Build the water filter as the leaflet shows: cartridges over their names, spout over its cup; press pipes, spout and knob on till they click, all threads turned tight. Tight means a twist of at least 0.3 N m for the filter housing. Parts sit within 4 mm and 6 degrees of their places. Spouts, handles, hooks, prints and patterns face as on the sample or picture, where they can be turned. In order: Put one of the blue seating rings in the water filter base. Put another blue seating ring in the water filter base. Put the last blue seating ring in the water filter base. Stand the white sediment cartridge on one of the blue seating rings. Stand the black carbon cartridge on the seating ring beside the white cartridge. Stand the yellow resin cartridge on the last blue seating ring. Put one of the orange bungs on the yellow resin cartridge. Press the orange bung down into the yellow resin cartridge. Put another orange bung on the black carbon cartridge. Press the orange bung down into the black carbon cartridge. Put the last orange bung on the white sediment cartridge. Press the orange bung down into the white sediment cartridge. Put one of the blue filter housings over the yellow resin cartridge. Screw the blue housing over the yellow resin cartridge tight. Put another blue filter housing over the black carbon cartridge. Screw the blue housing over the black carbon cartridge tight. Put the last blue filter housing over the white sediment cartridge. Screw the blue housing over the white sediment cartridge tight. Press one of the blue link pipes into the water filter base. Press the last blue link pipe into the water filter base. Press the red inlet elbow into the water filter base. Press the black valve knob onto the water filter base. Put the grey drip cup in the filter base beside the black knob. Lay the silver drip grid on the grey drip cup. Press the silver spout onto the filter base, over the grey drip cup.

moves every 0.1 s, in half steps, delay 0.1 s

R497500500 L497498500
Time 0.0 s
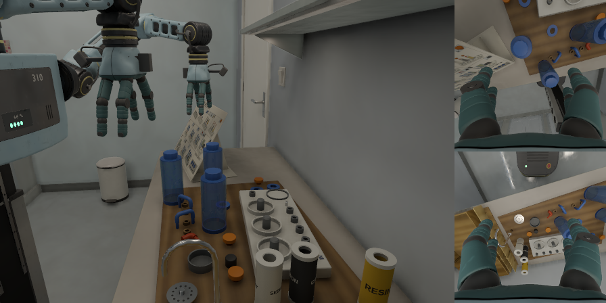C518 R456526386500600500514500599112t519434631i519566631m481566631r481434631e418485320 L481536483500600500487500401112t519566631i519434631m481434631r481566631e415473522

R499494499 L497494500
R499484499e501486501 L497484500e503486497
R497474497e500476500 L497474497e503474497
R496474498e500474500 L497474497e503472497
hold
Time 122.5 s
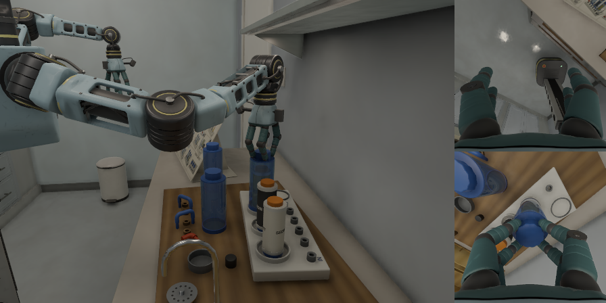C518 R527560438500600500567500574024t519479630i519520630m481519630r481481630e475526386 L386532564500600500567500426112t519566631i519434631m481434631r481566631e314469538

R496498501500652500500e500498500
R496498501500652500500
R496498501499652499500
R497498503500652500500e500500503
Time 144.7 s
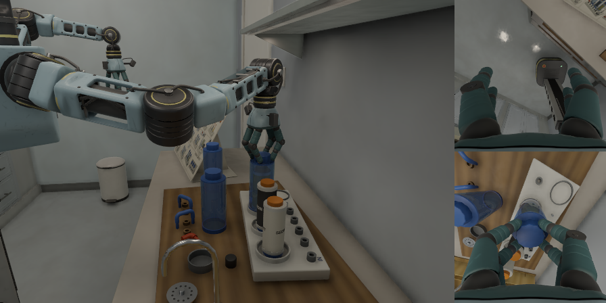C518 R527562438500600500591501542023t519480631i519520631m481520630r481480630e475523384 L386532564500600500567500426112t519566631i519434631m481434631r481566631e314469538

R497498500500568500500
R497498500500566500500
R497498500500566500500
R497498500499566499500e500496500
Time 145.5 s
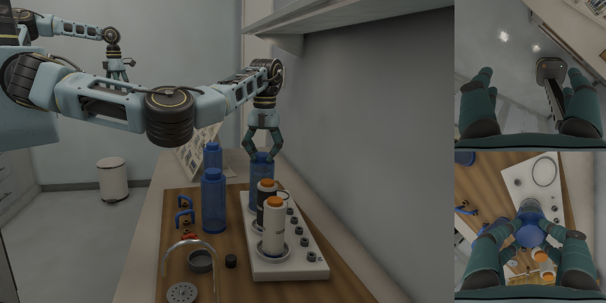C518 R527562438500600499595500470023t519481631i519520631m481520630r481480630e475524384 L386532564500600500567500426112t519566631i519434631m481434631r481566631e314469538

R497498500500566500500
R497498500500566500500
R497498500500566500500
R497498500500568500500
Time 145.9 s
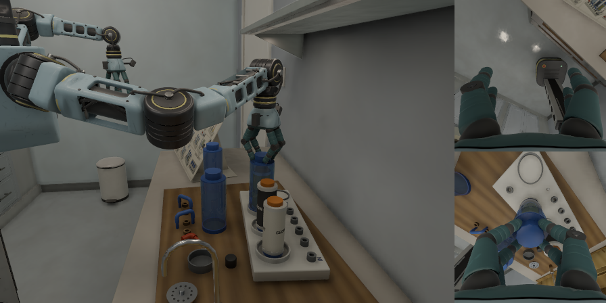C518 R527562438500600500578500438023t519481631i519520631m481520630r481480630e475524384 L386532564500600500567500426112t519566631i519434631m481434631r481566631e314469538

R497498500500568500500
R497498500500568500500
R497498500500566500500
R497498500500566500500t500509497i500486495m500487495r500513495
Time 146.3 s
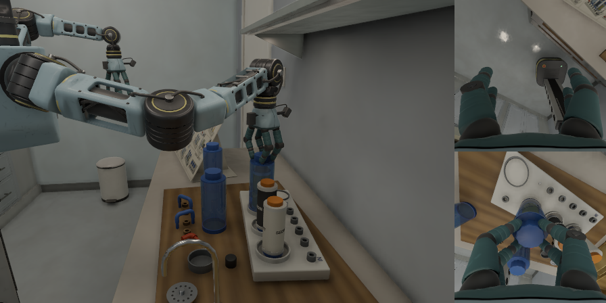C518 R527562438500600500550500414023t519481631i519520631m481520631r481480630e475525385 L386532564500600500567500426112t519566631i519434631m481434631r481566631e314469538

R497498500500566500500t500511497i500484494m500484495r500515495
R497498500500568500500t500512496i500482493m500482493r500516494
R497498500499568499500m500481493r500517494
R497498500499566499500i500481493
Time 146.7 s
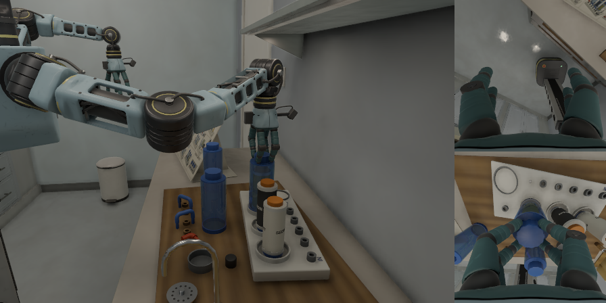C518 R527562438500600500517500401022t519481631i519519631m481521631r481481630e475526385 L386532564500600500567500426112t519566631i519434631m481434631r481566631e314469538

R497498500500556500500i500482493
R497498500500494500500
hold
hold
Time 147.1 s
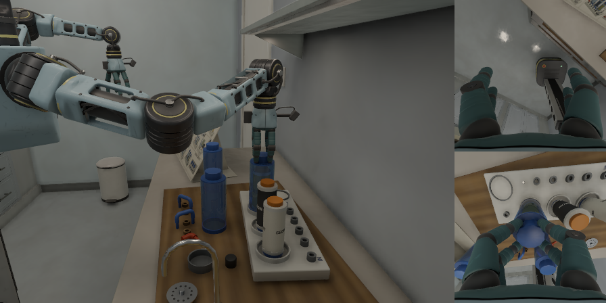C518 R527562438500600500501500400021t519482631i519518630m481520630r481482630e475527386 L386532564500600500567500426112t519566631i519434631m481434631r481566631e314469538

hold
hold
R499498499500512500500
R499498499501520499500
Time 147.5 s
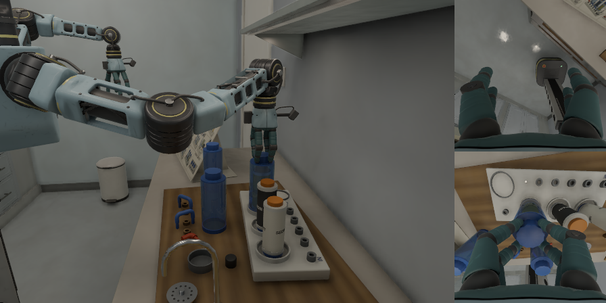C518 R527562438500600500507500400020t520482630i519519630m481519630r481481630e475527386 L386532564500600500567500426112t519566631i519434631m481434631r481566631e314469538

R499498499501528499500
R499498499500530500500
R497498500500496500500
hold
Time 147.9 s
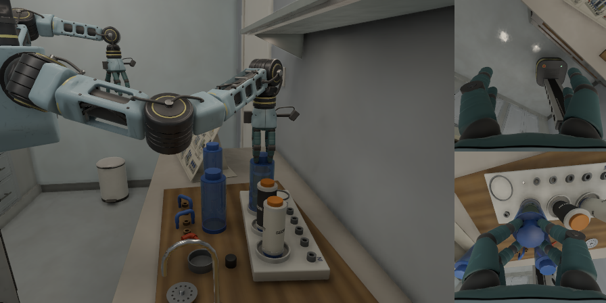C518 R527562438500600500496500400021t519481631i519518630m481520631r481482630e475527386 L386532564500600500567500426112t519566631i519434631m481434631r481566631e314469538

hold
hold
hold
R497498500500508500500
R497498500500510500500
